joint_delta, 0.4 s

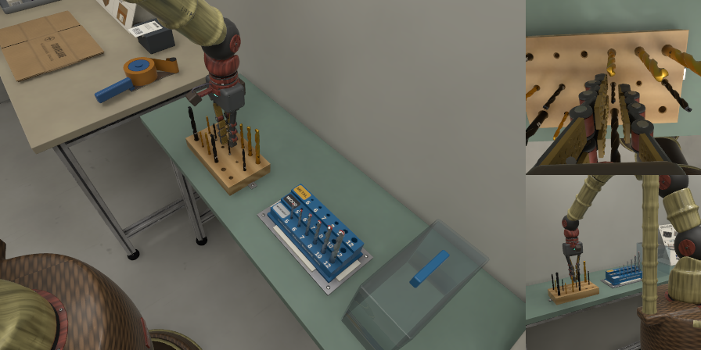R joints -35 23 28 85 0 44 21, 532 348 955, -1 -1 -100, 23 -97 0, 12. Torso joints 261. Camera 360 -275 1576, 25 59 -77, 92 -40 -1

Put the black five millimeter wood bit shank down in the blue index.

R500502501499501498499488
